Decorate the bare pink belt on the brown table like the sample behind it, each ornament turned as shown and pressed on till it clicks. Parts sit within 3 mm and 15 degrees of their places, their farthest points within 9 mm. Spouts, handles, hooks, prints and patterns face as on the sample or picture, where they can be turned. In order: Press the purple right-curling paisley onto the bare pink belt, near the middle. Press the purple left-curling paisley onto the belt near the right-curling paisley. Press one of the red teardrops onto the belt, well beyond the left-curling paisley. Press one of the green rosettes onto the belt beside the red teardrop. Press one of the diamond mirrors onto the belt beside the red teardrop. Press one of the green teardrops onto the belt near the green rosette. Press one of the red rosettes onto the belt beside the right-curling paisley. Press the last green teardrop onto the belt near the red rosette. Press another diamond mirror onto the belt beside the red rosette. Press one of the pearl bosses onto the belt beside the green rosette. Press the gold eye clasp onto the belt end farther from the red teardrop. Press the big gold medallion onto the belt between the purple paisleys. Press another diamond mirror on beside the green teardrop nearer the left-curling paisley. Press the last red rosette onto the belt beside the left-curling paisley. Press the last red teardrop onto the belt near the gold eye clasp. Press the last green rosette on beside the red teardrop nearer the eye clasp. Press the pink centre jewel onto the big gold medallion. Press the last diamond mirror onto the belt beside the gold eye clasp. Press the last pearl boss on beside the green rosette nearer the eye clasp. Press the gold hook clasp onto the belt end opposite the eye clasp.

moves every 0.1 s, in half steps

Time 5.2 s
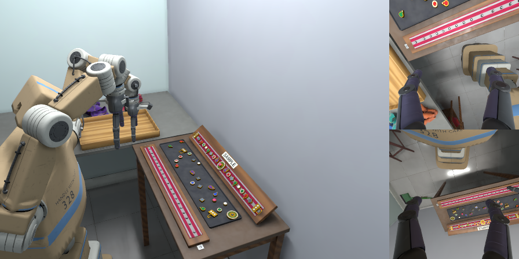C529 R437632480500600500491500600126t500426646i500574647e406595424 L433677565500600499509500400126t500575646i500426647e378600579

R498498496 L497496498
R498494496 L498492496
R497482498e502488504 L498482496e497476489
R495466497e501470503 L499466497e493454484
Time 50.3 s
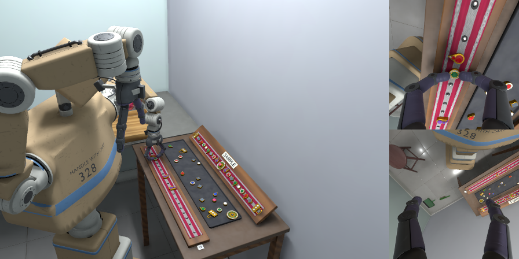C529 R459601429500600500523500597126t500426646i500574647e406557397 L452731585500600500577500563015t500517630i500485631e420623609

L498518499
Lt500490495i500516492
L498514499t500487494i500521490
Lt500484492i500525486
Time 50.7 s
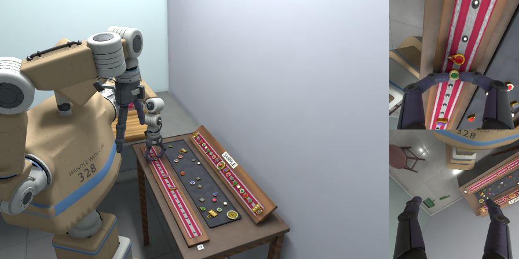C529 R459601429500600500523500597126t500426646i500574647e406557397 L452731585501600500577499564016t500517628i500484629e421623609

Lt500483491i500526485
Lt500487494i500521490
L498504499t500496498i500508497
L498494499t500501500i500500501
L498488499t500503500i500497500e493502500
L500482500t500504500e488502500
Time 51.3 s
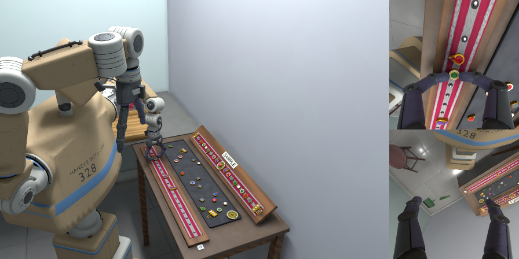C529 R459601429500600500523500597126t500426646i500574647e406557397 L452731585500600500577500563017t500518628i500484630e420623609

L507478500500498500500t500503500
L520478498500492500500t500502501i500497501
L548480500500484500500
L578486506500476500500
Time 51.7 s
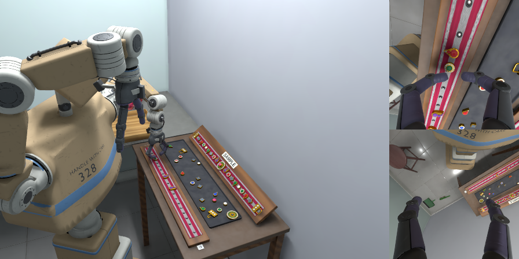C529 R458601429500600500523500597126t500426646i500574647e406557397 L457727586500600500574500568024t500521629i500480630e422624609

L600492507500470500500i500498501
L611496508500466500500
L613496508501464498500
L613496508501464498500
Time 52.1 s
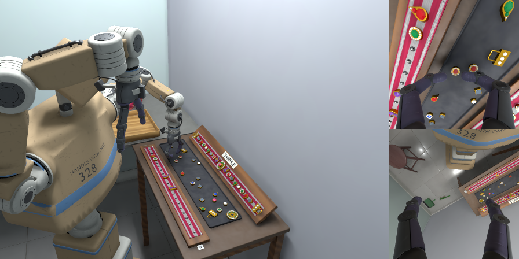C529 R459601429500600500523500597126t500426646i500574647e406557397 L480726588500600499556500583026t500521629i500479630e437629606

L603500506503468499500
L591508506502472501500
L562518504501482498500
L536524502501490498500
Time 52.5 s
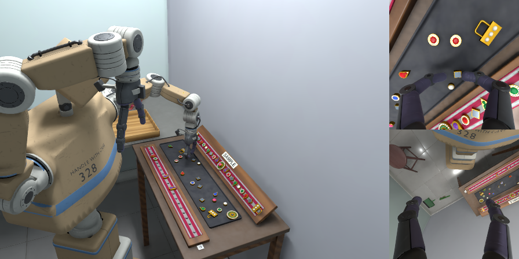C529 R459601429500600500523500597126t500426646i500574647e406557397 L498728589499600499539501592026t500521629i500479631e452634600

L516524500t500501501
L508518498501498498500
L504508498
hold
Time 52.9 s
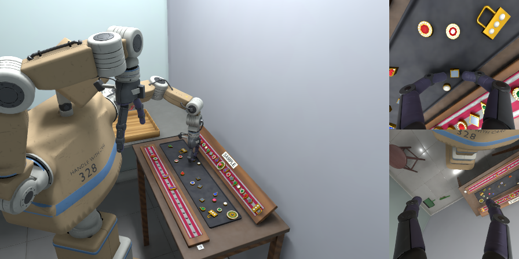C529 R459601429500600500523500597126t500426646i500574647e406557397 L502733589500600500536500593027t500522630i500479631e456637598

hold
hold
L498502499t500494500i500505500
L497506501
L497504501i500505500
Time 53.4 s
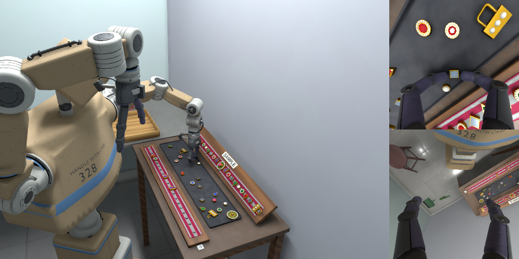C529 R459601429500600500523500597126t500426646i500574647e406557397 L502734589500600500536500593020t500518630i500482631e456637598

Lt500497500i500505500
Lt500498500i500505500
Lt500498500
Lt500497500i500503500
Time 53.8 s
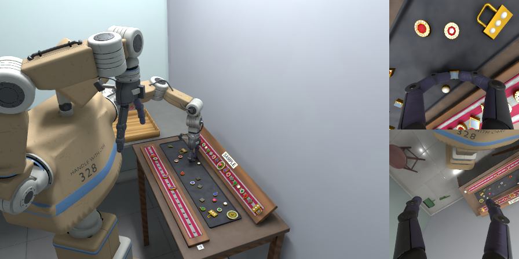C529 R459601429500600500523500597126t500426646i500574647e406557397 L502734589500600500537500593012t500515631i500487631e456637598

Lt500498498i500504498
Lt500493495i500512493
L498494499t500489492i500519487
L498484499t500490493i500518488
